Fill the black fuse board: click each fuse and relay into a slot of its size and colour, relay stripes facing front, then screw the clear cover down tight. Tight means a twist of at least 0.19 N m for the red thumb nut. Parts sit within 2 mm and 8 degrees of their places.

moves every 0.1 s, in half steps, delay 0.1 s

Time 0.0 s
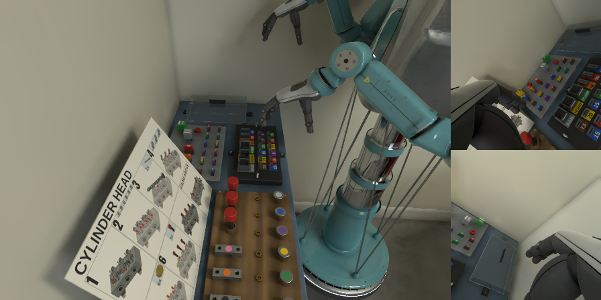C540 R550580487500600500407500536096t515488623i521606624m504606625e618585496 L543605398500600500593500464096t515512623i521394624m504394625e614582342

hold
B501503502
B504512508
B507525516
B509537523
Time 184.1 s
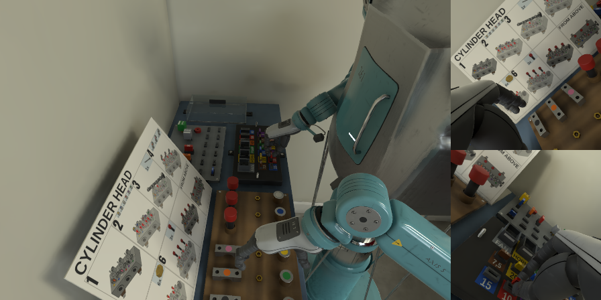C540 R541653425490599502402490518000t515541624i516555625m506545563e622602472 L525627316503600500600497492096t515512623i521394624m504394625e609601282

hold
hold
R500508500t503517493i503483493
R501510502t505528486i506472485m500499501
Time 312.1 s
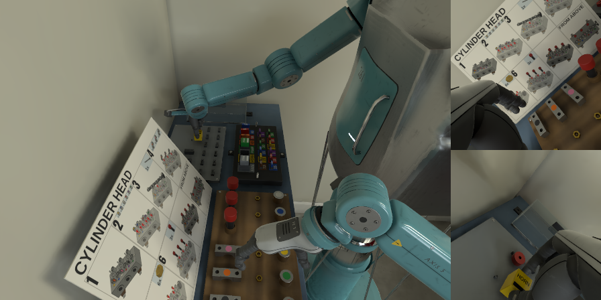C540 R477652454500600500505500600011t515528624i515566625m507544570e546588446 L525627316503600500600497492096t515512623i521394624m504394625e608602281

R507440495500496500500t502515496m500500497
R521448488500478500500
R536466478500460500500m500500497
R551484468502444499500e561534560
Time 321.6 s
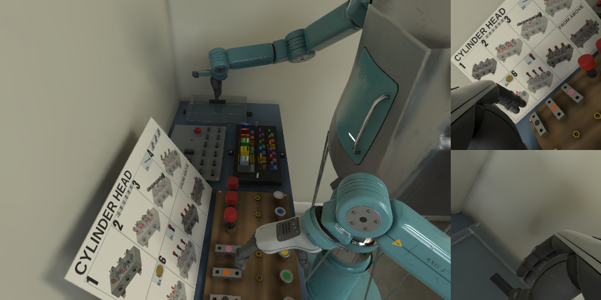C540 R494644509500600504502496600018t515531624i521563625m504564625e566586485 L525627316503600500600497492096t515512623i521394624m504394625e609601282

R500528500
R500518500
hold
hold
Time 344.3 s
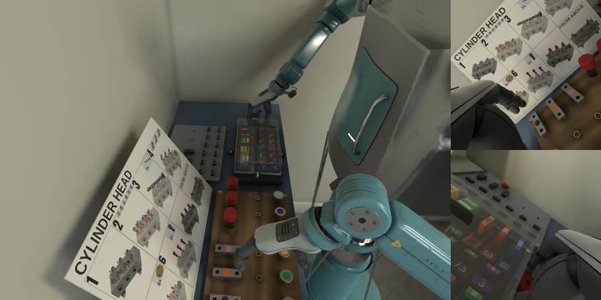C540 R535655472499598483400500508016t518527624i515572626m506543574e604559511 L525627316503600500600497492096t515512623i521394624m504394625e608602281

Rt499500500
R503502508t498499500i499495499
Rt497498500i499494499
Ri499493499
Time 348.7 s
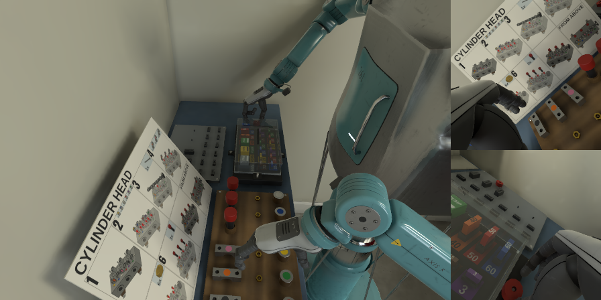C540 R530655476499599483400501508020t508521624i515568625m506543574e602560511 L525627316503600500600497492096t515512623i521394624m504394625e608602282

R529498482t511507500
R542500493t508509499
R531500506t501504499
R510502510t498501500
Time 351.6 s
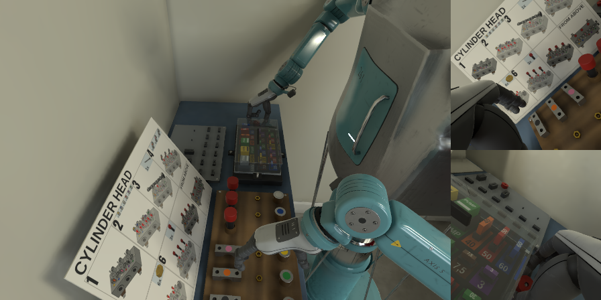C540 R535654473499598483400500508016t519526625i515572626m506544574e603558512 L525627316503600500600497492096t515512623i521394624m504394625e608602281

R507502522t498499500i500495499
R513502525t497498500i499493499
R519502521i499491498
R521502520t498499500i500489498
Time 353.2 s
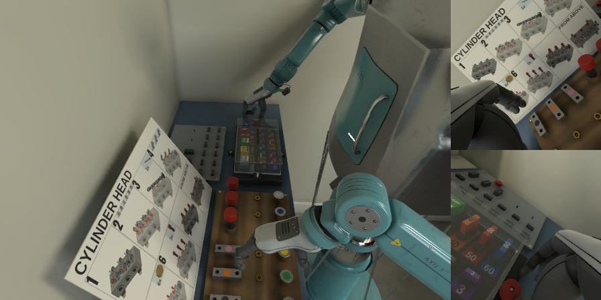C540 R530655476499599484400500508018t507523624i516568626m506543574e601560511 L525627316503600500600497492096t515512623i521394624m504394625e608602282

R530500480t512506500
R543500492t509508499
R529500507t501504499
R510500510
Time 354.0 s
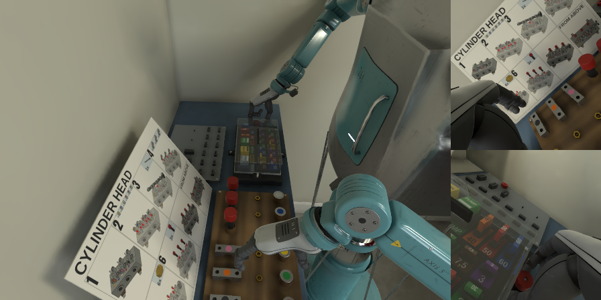C540 R535655473499598482400500508017t516526624i515574626m506543574e604558512 L525627316503600500600497492096t515512623i521394624m504394625e608602281

R505502507i500491498
R509500516i500490498
R515500521
R521502520i501488498
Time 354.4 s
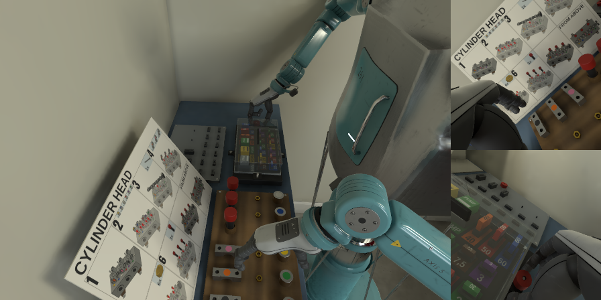C540 R535655475499598482400500508018t515525624i514574626m506543574e604558512 L525627316503600500600497492096t515512623i521394624m504394625e608602281

R522502519
R517502522i502487498
R495502525
R451500524i500499500
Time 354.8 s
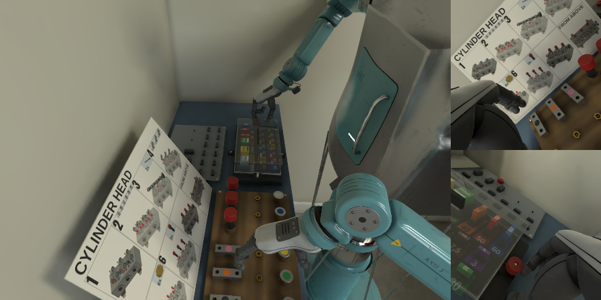C540 R539655479499598483400500508013t515525624i515564624m506543574e605554513 L525627316503600500600497492096t515512623i521394624m504394625e608602282

R429500510i500506501
R451498485i499507501
R484498472
R504500473
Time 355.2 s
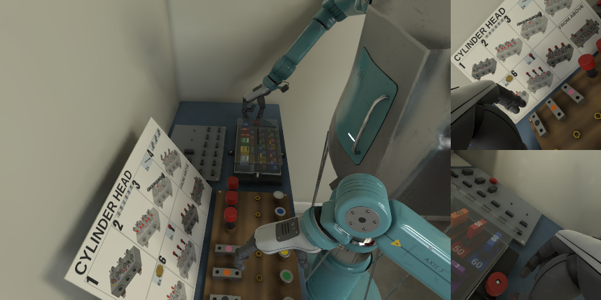C540 R529655481499598483400500508014t515525624i516566624m506543574e601558512 L525627316503600500600497492096t515512623i521394624m504394625e608602281

R507500478i500502501
R505500475i500501501
R502500472t506499501
R500500471
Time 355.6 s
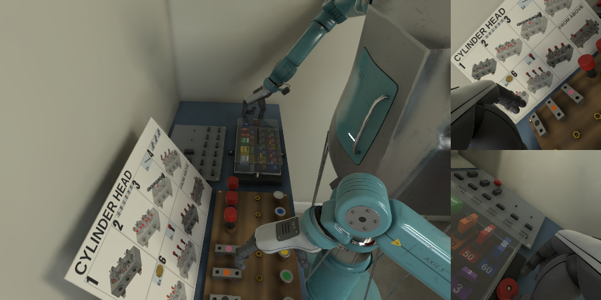C540 R529655477499599484400500508017t508524624i515569626m506543574e601560511 L525627316503600500600497492096t515512623i521394624m504394625e608602282

R506500474t512502501
R528500481t512506500
R542500493t509508500
R531500506t501504500
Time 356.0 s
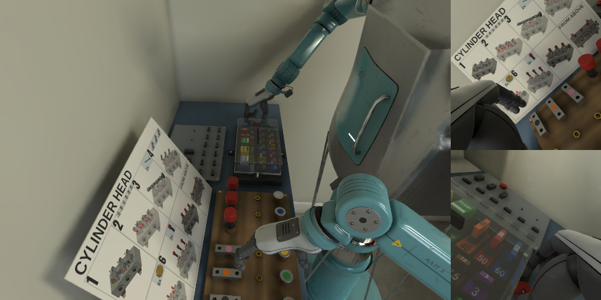C540 R533655472499599483400500508017t518524625i515569626m506543574e603559511 L525627316503600500600497492096t515512623i521394624m504394625e608602281

R512500514t499501500
R507502522t498500500i500495499
R511502524t497499500i500493499
R519502521i500491498
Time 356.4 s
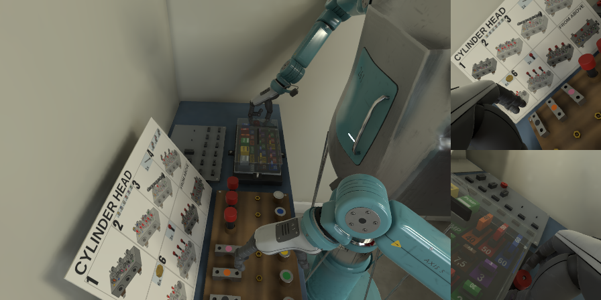C540 R535655474499598482400500508017t518526625i515575626m506543574e604558512 L525627316503600500600497492096t515512623i521394624m504394625e608602281

R521502520t498498500i500490498
R519502524i501488498
R495502525i501490498
R451500524i500497500
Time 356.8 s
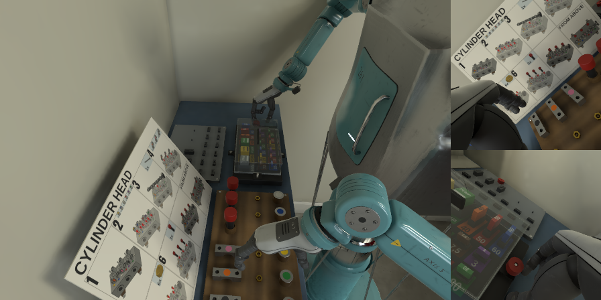C540 R539655479499598483400500508016t516525625i515568625m506543574e605554513 L525627316503600500600497492096t515512623i521394624m504394625e608602282

R429500510i500503501
R452498487i500504501
R485498474
R504500473i500502500
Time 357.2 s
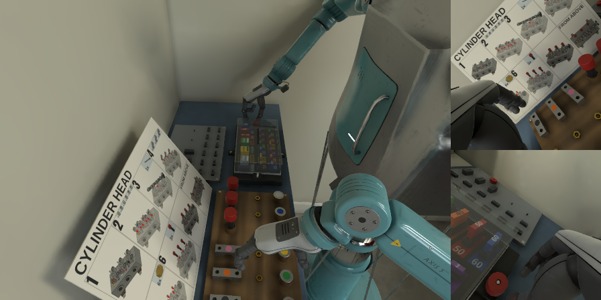C540 R528655480499598482400500508016t516524625i516567625m506543574e601559511 L525627316503600500600497492096t515512623i521394624m504394625e608602281

R507500478
R506500474t503500500
R502500472
R496500473t508501500
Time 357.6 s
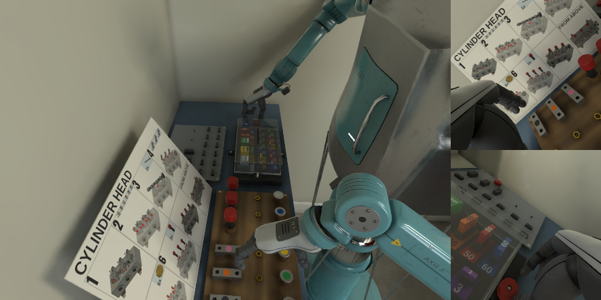C540 R530655477499599484400500508018t508523624i516569625m506543574e601560511 L525627316503600500600497492096t515512623i521394624m504394625e608602282

R503500476t510503500e497504499
R528498481t511507499
R542498493t508508499
R531500506t501503499
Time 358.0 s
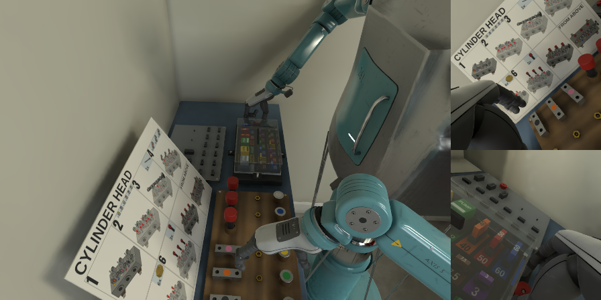C540 R533655472499599483400500508017t518524624i516569625m506543574e603559511 L525627316503600500600497492096t515512623i521394624m504394625e608602281

R510502510t499501500
R502502511t498499501i499495500
Rt497499500i499493499
Rt498499500i500492499
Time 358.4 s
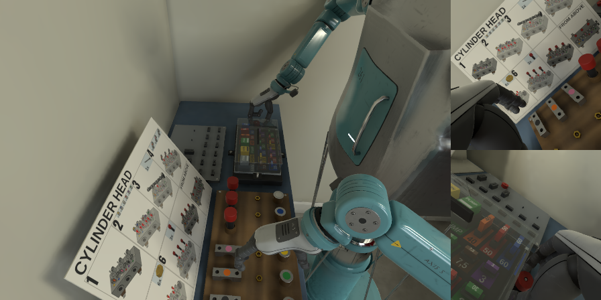C540 R535655473499598483400500508017t518526624i515574626m506543574e603558512 L525627316503600500600497492096t515512623i521394624m504394625e608602281

Ri500491499
R505502507i500490498
R509502516i500489498
R515502521
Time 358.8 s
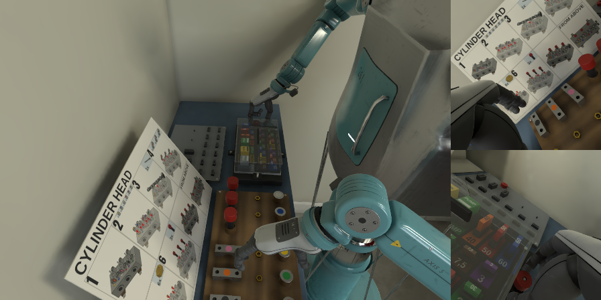C540 R535654474498598482400500508018t516525624i515573626m506543574e603557512 L525627316503600500600497492096t515512623i521394624m504394625e608602281

R521502520i501488498
R522502519i501487498
R517502522i502487497
R495502525i501489498
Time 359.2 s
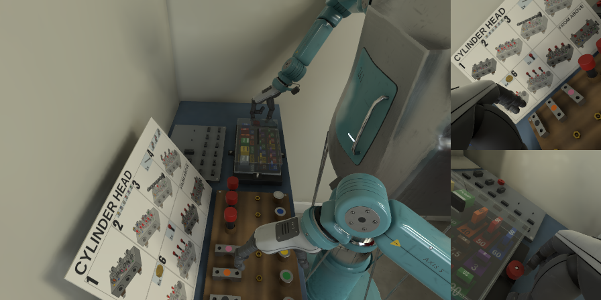C540 R539655479499598483400500508015t516525624i515567625m506543574e605554513 L525627316503600500600497492096t515512623i521394624m504394625e608602281

R451500524i501500500
R429500510i499506502
R452498487i499508501
R485498474i499506501
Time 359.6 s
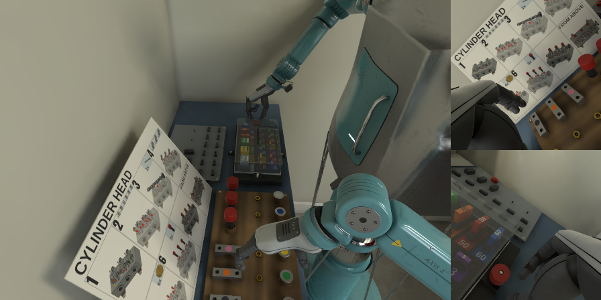C540 R529655482499598482400500508014t516525624i516564625m506543574e601558512 L525627316503600500600497492096t515512623i521394624m504394625e608602281

R504500473
R507500478
R505500475
R501500473t505500501
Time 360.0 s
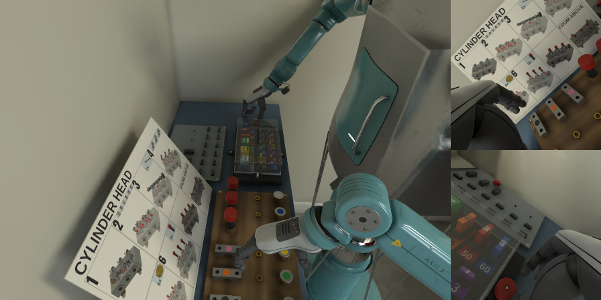C540 R529655478499599483400500508016t511525624i515568625m506544574e601559511 L525627316503600500600497492096t515512623i521394624m504394625e608602281

R498500472
R505500475t510503501
R528498481t511506500
R542498493t508508499
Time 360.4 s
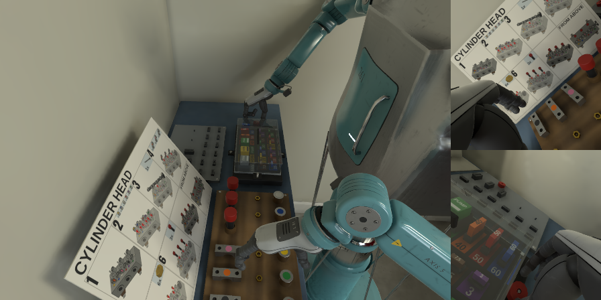C540 R531655473499598483400500508020t515521625i515569625m506544574e602560511 L525627316503600500600497492096t515512623i521394624m504394625e608602281

R531500506t501503499
R510502510t498501500
R502502511i500494499
Rt497499500i500493499
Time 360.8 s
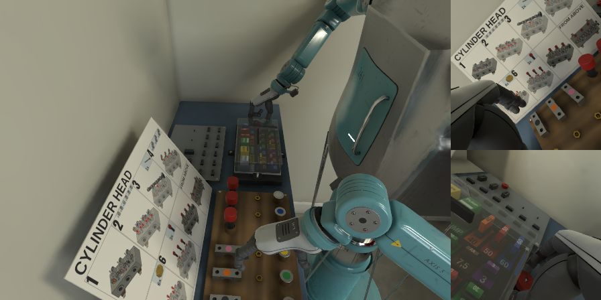C540 R535655473499598483400500508018t518526624i515574626m506544574e603558512 L525627316503600500600497492096t515512623i521394624m504394625e608602281

Ri500492499
Ri501491499
R502502503500494500500i500490498
R498504504496480498500
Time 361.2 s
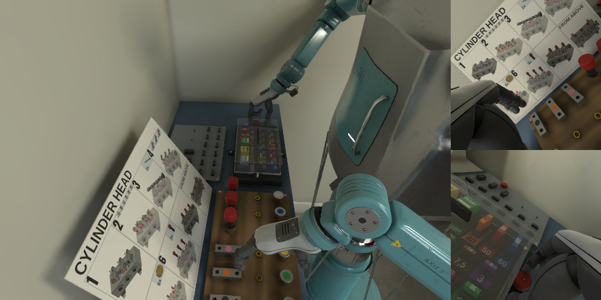C540 R535654474499598482400500506018t515525624i515573626m506543574e603558512 L525627316503600500600497492096t515512623i521394624m504394625e608602281

R495504506494472499500i501489498
R496502505494476499500i501490498
R498502504497482499500i501491498
R498502501497484499500
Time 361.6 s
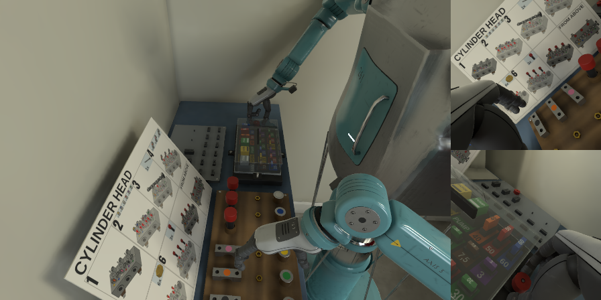C540 R534655474502598479400500490016t515525624i515569625m506543574e601557512 L525627316503600500600497492096t515512623i521394624m504394625e608602281

R498502501497486499500
R498500501497486499500
R498500501497486499500i501494499
R497502499497486499500i501495500
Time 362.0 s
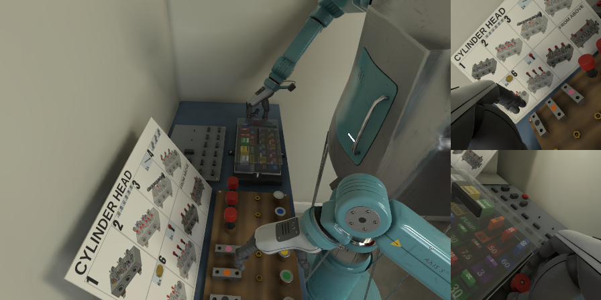C540 R533655474505597478402500479014t515525624i515566624m506543574e596554512 L525627316503600500600497492096t515512623i521394624m504394625e608602281

R496502501497486499500i501496500
R498500504497490499500i500498500
R501500504
Ri500501500
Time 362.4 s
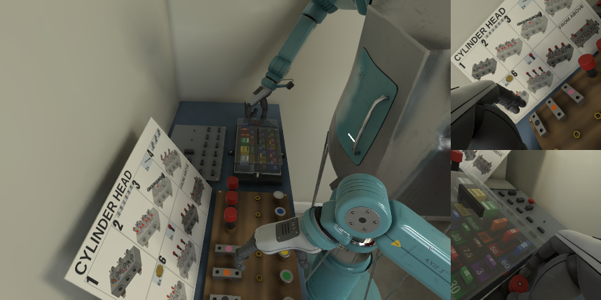C540 R532655475507597476404500472013t515525624i516564625m506543574e590552512 L525627316503600500600497492096t515512623i521394624m504394625e608602281

R501500502i500501500
Ri500502500
Ri499502500
Rt500505500
hold
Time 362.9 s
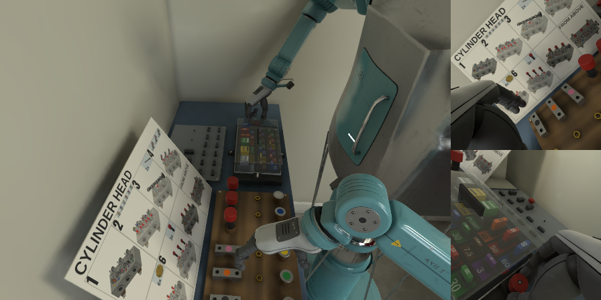C540 R533655475507597476404500472015t515525624i515567625m506543574e590551512 L525627316503600500600497492096t515512623i521394624m504394625e608602281

Ri500501500
Rt500502500i500499500
Rt500509497i501492498m500500498
Rt501517495i502484496m500500497
Rt502522492i503479493m500500497
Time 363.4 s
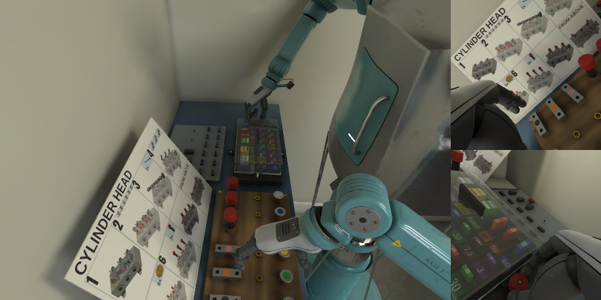C540 R533655475507597476404500472010t515529624i516565625m506544573e590551512 L525627316503600500600497492096t515512623i521394624m504394625e608602281

Rm500500497
Rt502523492i503480493m500500497
Rt501516495i502487496m500500497
R499500498500502500500t501513496i502489497m500500497
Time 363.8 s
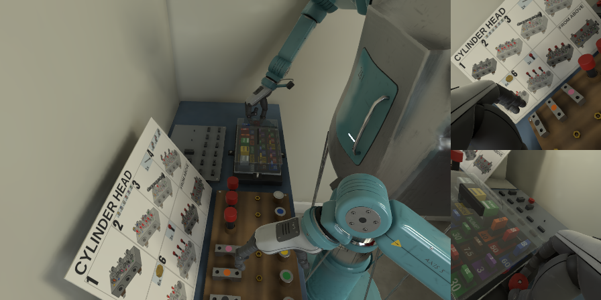C540 R533655475507597476404500472008t516530624i515563624m506544570e590551512 L525627316503600500600497492096t515512623i521394624m504394625e608602281

R501500497500508500500t500510497i501493498m500500497
R501498497500512500500t501513497i502491498m500500497
R501498497500514500500t502515496i502488497m500500497
R499500498500514500500t502513497i501490497m500500497
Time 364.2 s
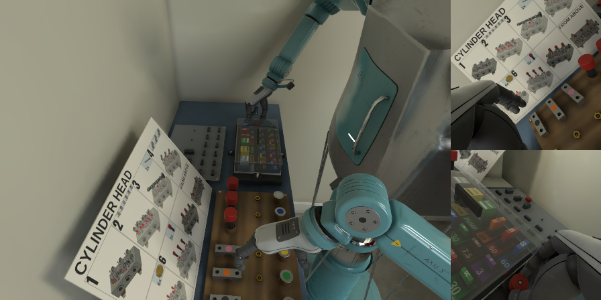C540 R533655475505597476402500478009t514529624i516564625m506544566e595554512 L525627316503600500600497492096t515512623i521394624m504394625e608602281

R500500500500516500500t503515496i501488496m500501498
R500500500500518500500t504518494i502484494m500501498
R500500500500522500500t505521493i503483494
R500500500500528500500t504514496i502489496
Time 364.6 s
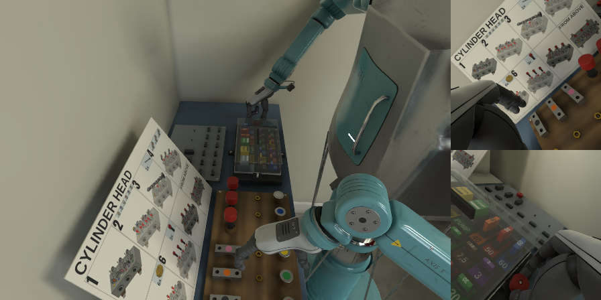C540 R533655475503597476400500490009t514530624i515564625m506545563e601558512 L525627316503600500600497492096t515512623i521394624m504394625e608602281

R500498500500532500500t504510498i501491498
R500498500501532502500t504513497i501489497
R500500500501530502500t504511497i501490497
R500500500500530500500i501491497
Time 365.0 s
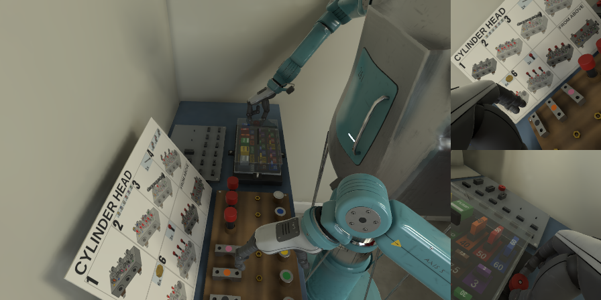C540 R533655475497597476401500513009t514530624i515564625m506545563e607562510 L525627316503600500600497492096t515512623i521394624m504394625e608602281

R500498500500530500500t503510497i501492498
R500498500500530500500
R499500498500526500500
R499500498500522500500t502512497i501491498
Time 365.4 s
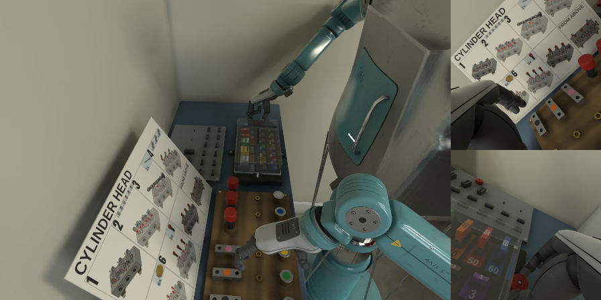C540 R533655475492597477406500534010t515529624i515564625m506545563e610566509 L525627316503600500600497492096t515512623i521394624m504394625e608602281

Rt503512497
R500498500500504500500t504514496i502489497
Rt504517495i502487495
Rt504519494i502485494
